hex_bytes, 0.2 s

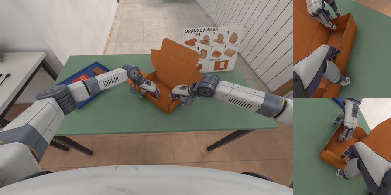R 171 563 372, 4 100 -3, -72 5 69, 21, tips 15 22 124, 15 72 125, 7 44 73, -10 41 63, -22 40 57. L 12 604 435, -7 100 1, -100 -6 -1, 75, tips 15 -2 124, 21 -92 125, 4 -92 125, -13 -93 122, -27 -92 108. Base. Head 0 55. Camera 1404, 0 81 58, 100 0 0

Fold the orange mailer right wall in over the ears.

800800800800800800CBD7FD8147FE8007F480080080080080080081480F7F181D80B8037B28008008003568008008008008008007FF7EC7FF800800800800800800800800800800800
